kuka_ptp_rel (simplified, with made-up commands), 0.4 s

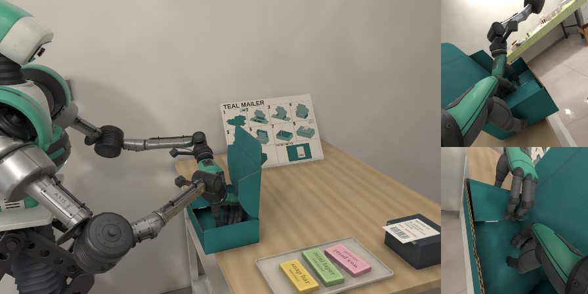R joints 40 30 -52 89 49 -55 -4, 519 -60 18, 0 0 -100, 70 71 0, 26, tips 15 27 125, 21 68 125, 4 68 125, -12 68 122, -27 69 109. L joints 39 22 -34 68 92 -74 -77, 505 53 50, -2 -35 -94, -1 94 -35, 72, tips 16 -5 125, 21 -89 126, 4 -94 125, -12 -89 122, -28 -91 109. Torso joints 318. Base. Camera 271 -985 624, 25 91 -35, 96 -28 -5

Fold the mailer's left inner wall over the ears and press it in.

R: PTP_REL {A1 -0.01, A2 0.00, A3 -0.02, A4 0.07, A5 -0.07, A6 -0.03, A7 0.08}
R: GRIP(24.5)
L: PTP_REL {A1 2.78, A2 0.22, A3 -4.57, A4 1.42, A5 -7.14, A6 -0.01, A7 5.99}
L: GRIP(61.8)
L: SET_thumb({thumb_x 0.2, thumb_y -1.4, thumb_z -0.2})
L: SET_index({index_x -0.2, index_y 4.1, index_z 0.3})
L: SET_middle({middle_x 0.1, middle_y 4.0, middle_z 0.1})
L: SET_ring({ring_x 0.1, ring_y 3.2, ring_z 0.0})
L: SET_little({little_x 0.1, little_y 3.2, little_z 0.0})
